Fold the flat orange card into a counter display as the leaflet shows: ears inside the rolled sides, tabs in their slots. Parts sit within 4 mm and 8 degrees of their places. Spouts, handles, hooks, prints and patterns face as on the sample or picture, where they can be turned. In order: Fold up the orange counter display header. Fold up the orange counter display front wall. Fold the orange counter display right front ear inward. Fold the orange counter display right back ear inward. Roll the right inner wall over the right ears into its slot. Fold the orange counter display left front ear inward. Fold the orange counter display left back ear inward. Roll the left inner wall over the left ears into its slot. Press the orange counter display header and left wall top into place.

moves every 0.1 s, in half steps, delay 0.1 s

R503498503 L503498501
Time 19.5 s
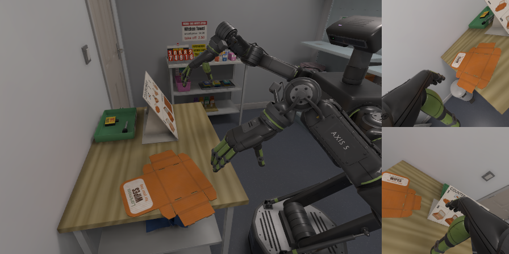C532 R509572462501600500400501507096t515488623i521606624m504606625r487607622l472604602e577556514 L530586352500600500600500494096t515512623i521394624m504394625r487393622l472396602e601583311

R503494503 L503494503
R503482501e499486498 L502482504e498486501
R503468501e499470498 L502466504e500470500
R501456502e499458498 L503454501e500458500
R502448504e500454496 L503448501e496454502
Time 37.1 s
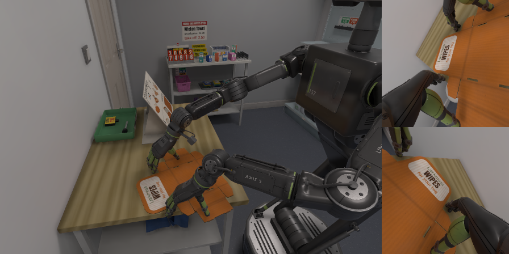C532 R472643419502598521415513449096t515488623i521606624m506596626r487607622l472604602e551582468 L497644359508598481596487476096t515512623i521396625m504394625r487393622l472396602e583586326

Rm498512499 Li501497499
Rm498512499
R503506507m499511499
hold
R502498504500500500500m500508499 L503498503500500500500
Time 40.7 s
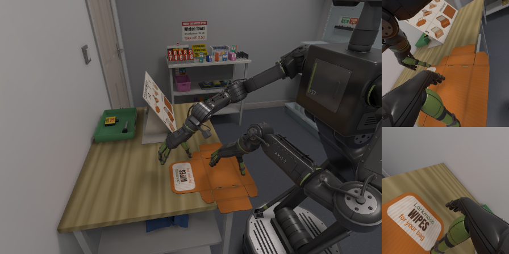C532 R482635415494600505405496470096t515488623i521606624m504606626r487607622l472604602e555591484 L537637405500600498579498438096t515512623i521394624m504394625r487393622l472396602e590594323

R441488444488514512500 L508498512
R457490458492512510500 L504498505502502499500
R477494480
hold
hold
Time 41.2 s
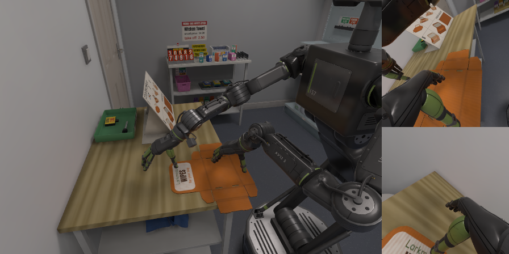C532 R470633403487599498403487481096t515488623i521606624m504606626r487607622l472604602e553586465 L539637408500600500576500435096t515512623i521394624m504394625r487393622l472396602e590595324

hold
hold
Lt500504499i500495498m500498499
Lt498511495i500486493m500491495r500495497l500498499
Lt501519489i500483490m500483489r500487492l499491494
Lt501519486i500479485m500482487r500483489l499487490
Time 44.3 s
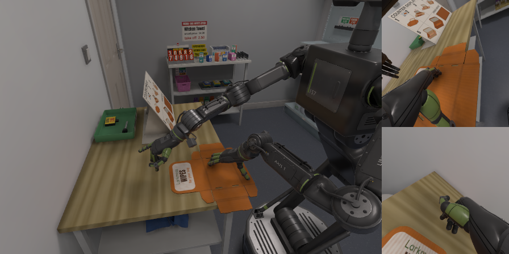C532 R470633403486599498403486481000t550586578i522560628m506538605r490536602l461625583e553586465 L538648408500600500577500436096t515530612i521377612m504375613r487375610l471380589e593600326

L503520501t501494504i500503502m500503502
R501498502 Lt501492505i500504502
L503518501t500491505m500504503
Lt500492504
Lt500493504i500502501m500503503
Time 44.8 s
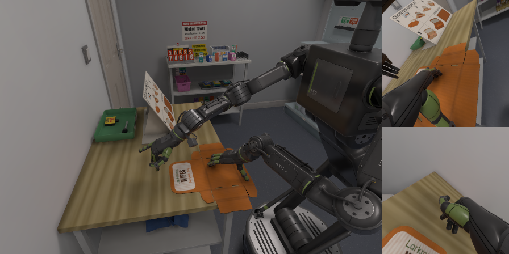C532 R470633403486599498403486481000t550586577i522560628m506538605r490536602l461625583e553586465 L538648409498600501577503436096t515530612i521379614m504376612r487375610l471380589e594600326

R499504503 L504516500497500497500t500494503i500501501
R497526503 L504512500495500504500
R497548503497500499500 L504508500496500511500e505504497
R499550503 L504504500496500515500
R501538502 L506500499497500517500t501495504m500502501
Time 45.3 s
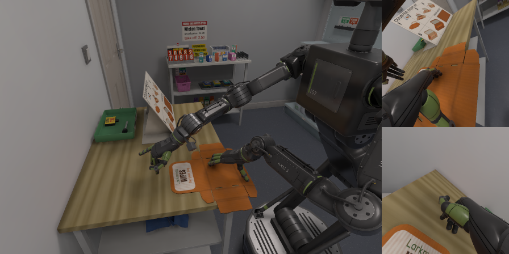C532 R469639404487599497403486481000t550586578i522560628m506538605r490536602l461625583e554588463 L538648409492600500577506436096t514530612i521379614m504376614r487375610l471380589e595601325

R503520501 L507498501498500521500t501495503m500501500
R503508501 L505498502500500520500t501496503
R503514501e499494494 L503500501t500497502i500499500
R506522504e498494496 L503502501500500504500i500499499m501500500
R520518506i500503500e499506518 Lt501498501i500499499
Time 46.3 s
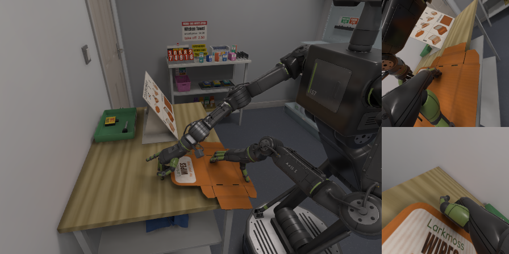C532 R476646404485599496403484481000t550586577i522567629m506538605r490536602l461625583e556592470 L539647409478598498575516436096t514531612i521378613m505377614r487375610l471380589e599604324

R509514505
Lt501498501
L500498500
L502478499t501499500i500499499m500499499r500500499l500499499
L503460497497504503500t500501499i500497498m500498499r500499499
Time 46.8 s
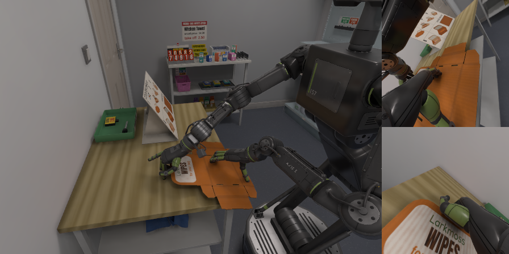C532 R477646405485599496403484481000t550586577i522567629m506538605r490536602l461625583e556593471 L539646409478598498575516436096t515530612i521378613m504376613r487375610l471380589e599603324

R509514505503500497500 L507470481487518515500t500503498i500497498m500497499r500498498l500498498
L510490465477532526500m500498499
L512502455474538530500i500499499
L512504455473540532500
L512504455473540532500
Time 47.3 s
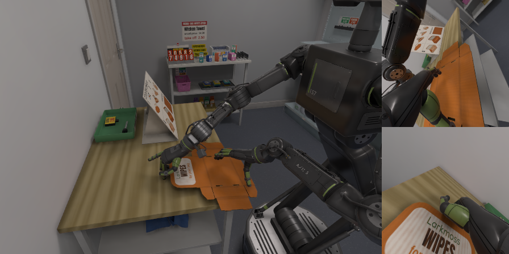C532 R477646405485599496403484481000t550586577i522567629m506538605r490536602l461625583e556593471 L540642400458590490554516417096t515533610i521375611m504374612r487373608l470378587e601597316

L513504457472540530500
L510504456472538530500
L509508458475536527500
L508518470482526519500
L503526483490514511500
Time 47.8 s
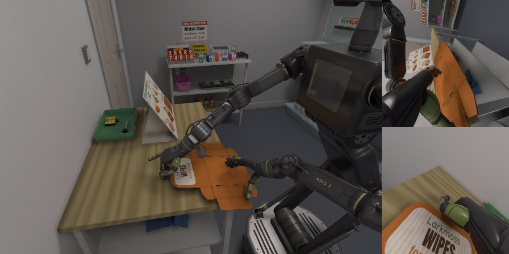C532 R477646405485599496403484481000t550586577i522567629m506538605r490536602l461625583e556593471 L542643388431572490518503402096t515533610i521375610m504374612r487373608l470378587e610588305

L502532495495506504500
L501530502
L501520502
L500514500i504501502
Rr501500499 Lt503499500
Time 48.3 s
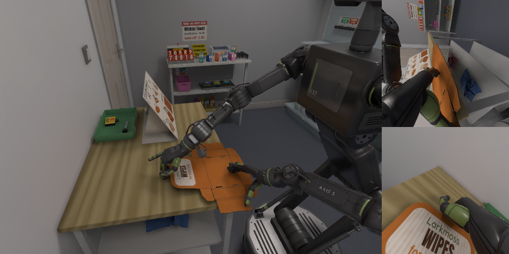C532 R477646405485599496403484481000t550586577i522568629m506538605r490536602l461625583e556593471 L542648387428569492513502401096t513533610i516373609m503374612r487373608l470378587e613590305

Rr501499498 Li506502502
R509506505502498495500 Lt504499501i506502502
R520474506502488495500r500499498 Lt505499501i507503503
R534440506503478497500i500497500r499499498 Li508503503
R544418509500478500500i500503500r499498498 Lt506498501
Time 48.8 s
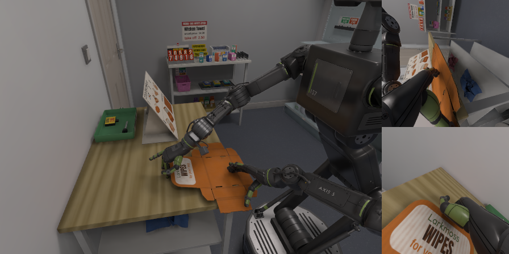C532 R480642405487599496404486475000t550586577i522561628m506538605r490537601l461625583e556593474 L542648387428569493513503401096t513533609i516373609m503374612r487373608l470378587e613590305

R553422511500482500500r499497499e492482554 Lt506498502i509504503
R564434510501484497500i500502500r499495498e496484553 L500514500495496498500t507498502i510504504
R576446511501484497500i500503500r500494497e501490550 Li510504504
R583458512500484500500m499499498r502494496e506496552 Li511505504
R584468514498484501500m500499499r502496496 Lt506498502i511505504
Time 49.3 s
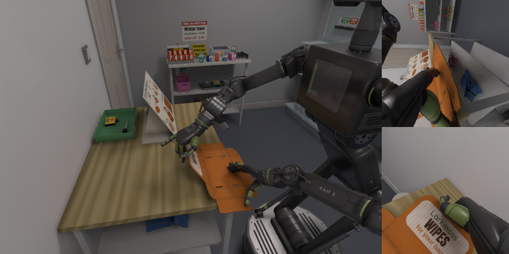C532 R497624407487599494410486459000t550586577i521561628m506538606r489534601l461625583e554589489 L542648387428569493513503401096t514533610i517373610m504374612r487373608l470378587e613590304

R589484516499484503500r502499497 Li512506504
R591494515496484506500r501503499
R588508514493482510500r499506501 Lt506497502i512506503
R585522513492484512500r499505503 Li512506503
R574530512492486510500r499502502 Lt505497502i512506504
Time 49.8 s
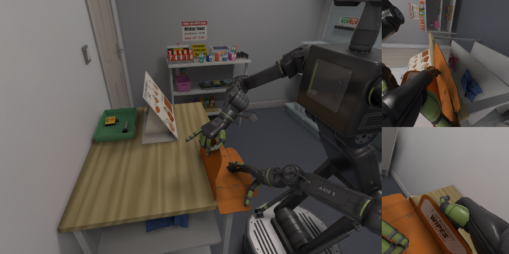C532 R520623410482598488418479446000t550586577i521561628m505538605r491536600l461625583e560593503 L542648387428569493513504401096t515533610i519373610m504374612r487373608l470378587e613590305

R557530509491488509500r500499501 Li512507504
R538522507494490507500m499498499 Lt505496502i513507504
R522514505497494503500e511504515
hold
R503500501 Lt504497502
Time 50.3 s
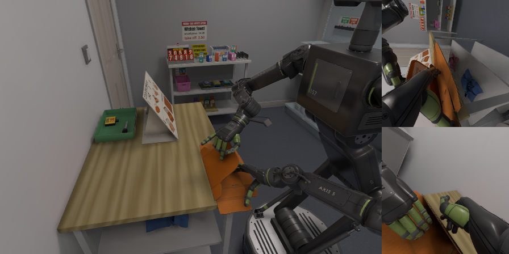C532 R532629411477596481425470441000t550586577i521561628m505537605r491536601l461625583e569599511 L541648387428569493513504401096t516533610i520373610m504374612r487373608l470378587e613590305

Rm501499499 Lt502499501i507504503
R494496501500502500500m501500500 Lt500497502i502503502m500501501
R466478498504508494500 Lt500494504i501505503m500503501
R438464494508514490500m501502501
R422464490509516487500m501502502 Li504505503m500501500
R417474488509516487500m500503502 Lt503496503
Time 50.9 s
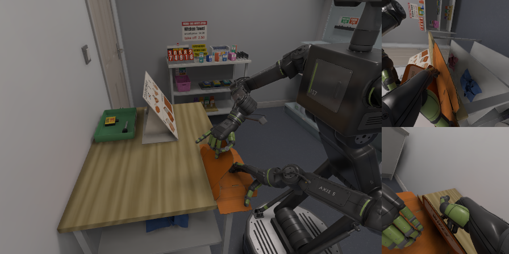C532 R525625411480597485421475444000t550586577i521561628m506537605r491536601l461625583e564596507 L542649387428569492513503401096t512532610i516373609m503376612r487373608l470378587e613590305

R415484488506516489500e464468451 Li505504503
R416492490503516492500m499500500
R420490493503514497500m499498499
R433478493502512499500
R466446498501504502500
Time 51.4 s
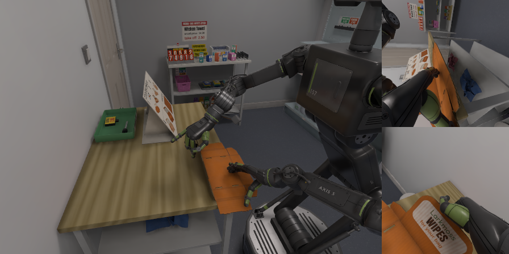C532 R502621408488599493411487456000t550586577i521561628m505539606r491536601l461625583e555588493 L542649387428569492513502401096t512532610i516372608m503375612r487373608l470378587e613590305

R508422503499496503500
R554440512498492505500
R589472516496488506500e513504547
R605490518494486507500e519512551
R605494518496488506500
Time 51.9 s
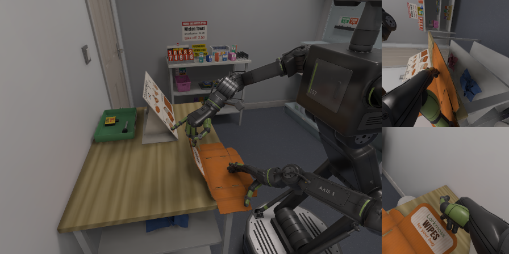C532 R508608408486599492413483453000t550586577i521561628m505538606r491536601l461625583e554584496 L542649387428569492513502401096t512532610i516372608m503375612r487373608l470378587e613590305

R586498515497490503500
R560498510497492503500
R531500505
R511500504
hold
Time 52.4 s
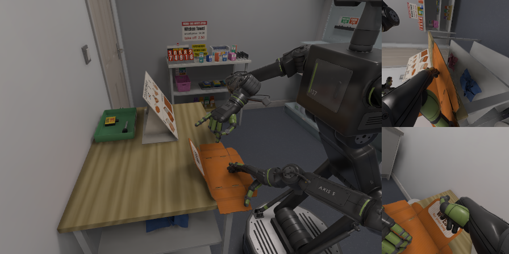C532 R527607411482597488419478446000t550586577i521561628m505538606r491536601l461625583e558588504 L542649387428569492513502401096t512532610i516372608m503375612r487373608l470378587e613590305

hold
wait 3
R498500501
hold
hold
hold
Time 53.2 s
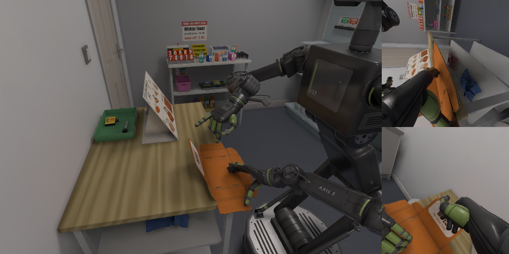C532 R527607411482598488418478446000t550586577i521561628m505538606r491536601l461625583e558588504 L542649387428569492513502401096t512532610i516372608m503375612r487373608l470378587e613590305

Rt504498503i501509501m500501500
Rt516479521i501528500m500515509r499506505
Rt512439540i501550492m499546516r497529516l502500500
Rt480401536i500558481m499574508r496564516l504500500
Rt452400511i499543480m499572495r498576502l507500500
Rt455434493r500561490l506501499
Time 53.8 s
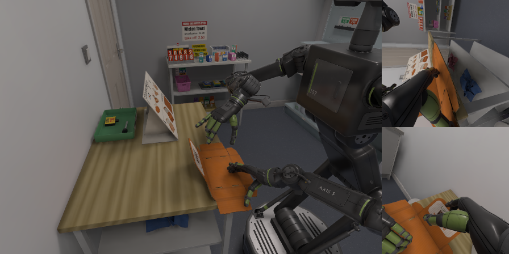C532 R527607411482598488418478446077t555513621i522615620m504595621r487580620l464624585e558588504 L542649387428569492513502401096t512532610i516372608m503375612r487373608l470378587e613590305

Rt472467485i499509491r501534486
Rt490490493m500509495r500516491
Rt499495496
Rm500504498
Rt498501499i500499501m500500501r500500501l501499502 Lt503497502i503504503
